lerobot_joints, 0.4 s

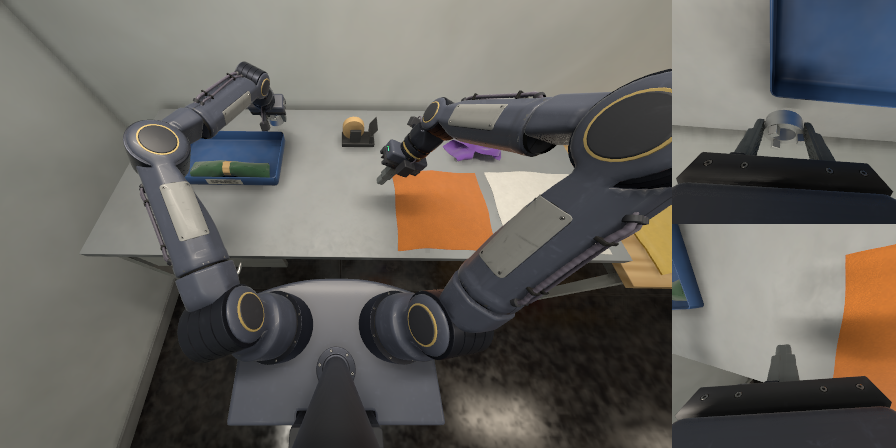R joints -6 24 -5 103 9 53 -3, 447 -134 964, 0 43 -90, -1 -90 -43, 0. L joints 16 61 43 53 -70 57 26, 746 219 940, 49 1 -87, 0 100 1, 55. Torso joints 496. Base. Head 0 63. Camera 37 0 1489, 45 0 -89, 0 -100 0
{"right_j1.pos": -6.2, "right_j2.pos": 23.5, "right_j3.pos": -5.0, "right_j4.pos": 103.4, "right_j5.pos": 9.0, "right_j6.pos": 53.1, "right_j7.pos": -3.5, "right_grip.pos": 0, "left_j1.pos": 15.6, "left_j2.pos": 61.3, "left_j3.pos": 42.6, "left_j4.pos": 53.4, "left_j5.pos": -69.7, "left_j6.pos": 56.6, "left_j7.pos": 25.9, "left_grip.pos": 50, "t1.pos": 495.7, "forward.pos": 0.0, "left.pos": 0.0, "turn_left.pos": 0.0, "pan.pos": -0.1, "tilt.pos": 63.0}

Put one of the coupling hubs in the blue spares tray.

{"right_j1.pos": -6.2, "right_j2.pos": 23.6, "right_j3.pos": -5.0, "right_j4.pos": 103.4, "right_j5.pos": 9.0, "right_j6.pos": 53.0, "right_j7.pos": -3.5, "right_grip.pos": 0, "left_j1.pos": 27.3, "left_j2.pos": 50.8, "left_j3.pos": 43.8, "left_j4.pos": 74.2, "left_j5.pos": -70.1, "left_j6.pos": 50.1, "left_j7.pos": 31.2, "left_grip.pos": 41, "t1.pos": 495.8, "forward.pos": 0.1, "left.pos": 0.0, "turn_left.pos": 0.0, "pan.pos": -0.1, "tilt.pos": 63.0}
